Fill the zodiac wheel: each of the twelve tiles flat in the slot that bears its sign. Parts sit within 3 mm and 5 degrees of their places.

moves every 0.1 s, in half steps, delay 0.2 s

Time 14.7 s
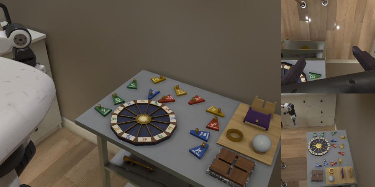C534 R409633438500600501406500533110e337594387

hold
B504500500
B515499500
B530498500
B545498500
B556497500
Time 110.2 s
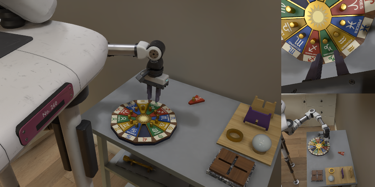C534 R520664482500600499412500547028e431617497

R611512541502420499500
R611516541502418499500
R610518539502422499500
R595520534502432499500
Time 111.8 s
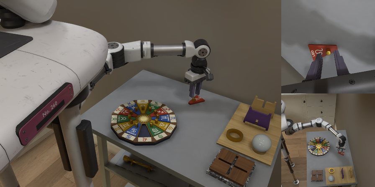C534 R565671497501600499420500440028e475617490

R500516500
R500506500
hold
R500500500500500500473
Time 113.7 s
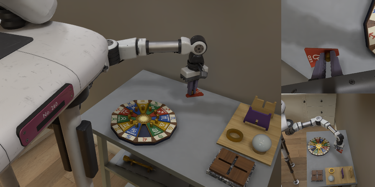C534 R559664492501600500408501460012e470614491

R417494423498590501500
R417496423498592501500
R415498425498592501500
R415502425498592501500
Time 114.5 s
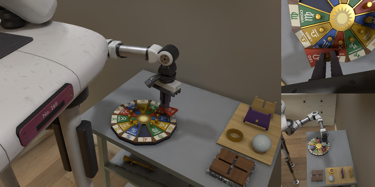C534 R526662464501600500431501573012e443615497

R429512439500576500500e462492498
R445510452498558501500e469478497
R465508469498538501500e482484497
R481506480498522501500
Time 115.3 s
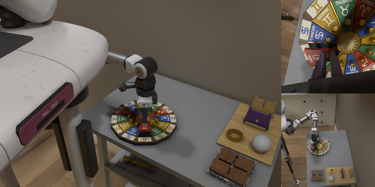C534 R507665447500600501497499600012e432617497

hold
hold
R500524500
R500546500
R500544500
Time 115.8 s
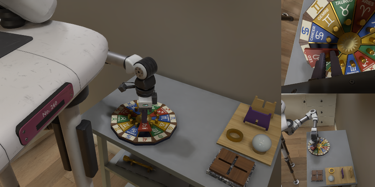C534 R507665447501600501496499600012e432617497

R500524500
R500514500
R499516498
hold
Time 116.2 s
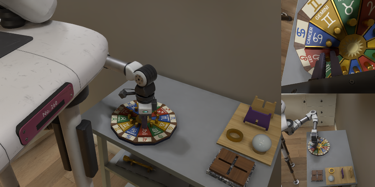C534 R507672447500600501496499600012e432620498

R500506500
hold
hold
R500502500500500500516
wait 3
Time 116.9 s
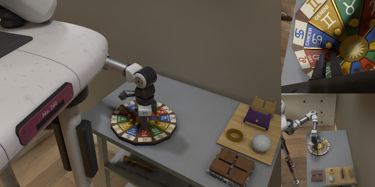C534 R507674447500600501496499600012e432621498

hold
hold
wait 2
R500476500
R501450502
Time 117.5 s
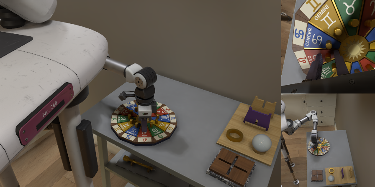C534 R507674447500600501496500600028e432621498

R499424506
R496410508
R493402516
R487402526e473442489
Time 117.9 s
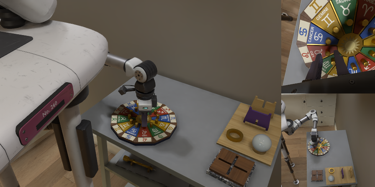C534 R507666447501600501496499600028e432617497

R484412534e459430482
R482426535e458444483
R483444532e467474488
R484460531
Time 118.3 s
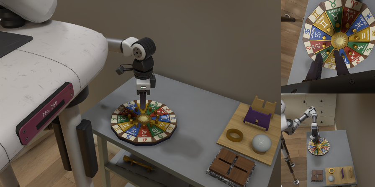C534 R504647452501600501497499600028e427605495

R487476526
R491486518
R495494509
R498498504
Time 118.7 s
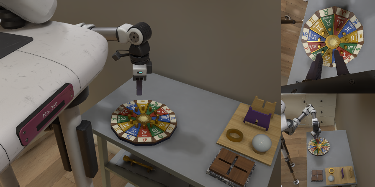C534 R501638458501600500497500600028e421602493

hold
hold
hold
hold
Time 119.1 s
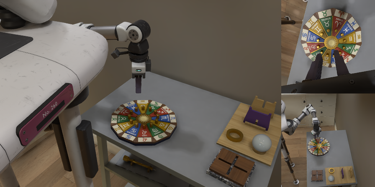C534 R500637459500600500497500600028e420602493

hold
hold
hold
hold
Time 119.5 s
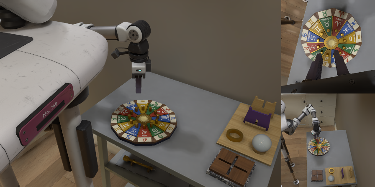C534 R500637459500600501497499600028e420602493

hold
hold
hold
hold
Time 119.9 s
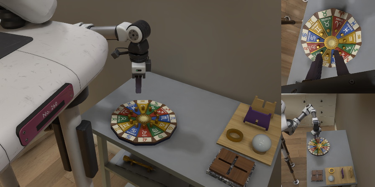C534 R500637459500600501497499600028e420602493

done
